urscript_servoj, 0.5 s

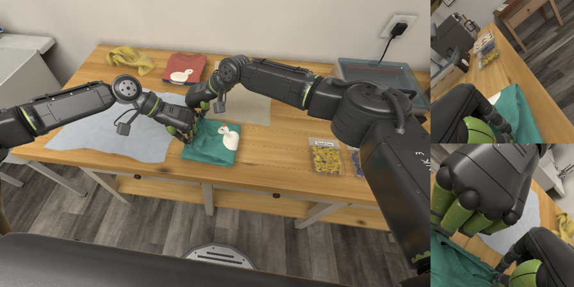R joints 80 2 -96 59 101 -45 -38, 549 126 915, 11 -1 -99, 8 100 -1, 0, tips 14 42 124, 16 56 125, 6 45 63, -10 43 56, -22 42 51. L joints 61 55 -77 99 113 -52 -62, 439 142 916, 0 -18 -98, -2 98 -18, 0, tips 14 -37 125, 17 -51 125, 6 -45 63, -11 -43 56, -22 -42 51. Torso joints 470. Base. Head 8 56. Camera 107 11 1427, 54 8 -83, 14 -99 0
servoj([1.3986, 0.0367, -1.6771, 1.0296, 1.7569, -0.7798, -0.6629]) # right
rq_move(255) # right
set_thumb([0.014, 0.042, 0.124]) # right
set_index([0.016, 0.056, 0.125]) # right
set_middle([0.006, 0.045, 0.063]) # right
set_ring([-0.010, 0.043, 0.056]) # right
set_little([-0.022, 0.042, 0.051]) # right
servoj([1.0711, 0.9544, -1.3357, 1.7359, 1.9706, -0.9158, -1.0806]) # left
rq_move(255) # left
set_thumb([0.014, -0.037, 0.125]) # left
set_index([0.017, -0.051, 0.125]) # left
set_middle([0.006, -0.045, 0.063]) # left
set_ring([-0.011, -0.043, 0.056]) # left
set_little([-0.022, -0.042, 0.051]) # left
set_torso([0.470])
set_base([0.000, 0.000, 0.0000])
set_head([0.1405, 0.9765])

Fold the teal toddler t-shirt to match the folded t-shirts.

servoj([1.3409, -0.0253, -1.6816, 0.9437, 1.7301, -0.7362, -0.7005]) # right
rq_move(254) # right
set_thumb([0.022, 0.084, 0.098]) # right
set_index([0.025, 0.017, 0.099]) # right
set_ring([-0.011, 0.043, 0.056]) # right
set_little([-0.021, 0.041, 0.051]) # right
servoj([1.0116, 0.9652, -1.3410, 1.6609, 2.0489, -0.8966, -1.2332]) # left
set_thumb([0.022, -0.081, 0.098]) # left
set_index([0.026, -0.008, 0.095]) # left
set_middle([0.006, -0.044, 0.063]) # left
set_ring([-0.011, -0.043, 0.055]) # left
set_little([-0.022, -0.041, 0.051]) # left
set_base([0.000, 0.000, 0.0001])
set_head([0.1386, 0.9765])
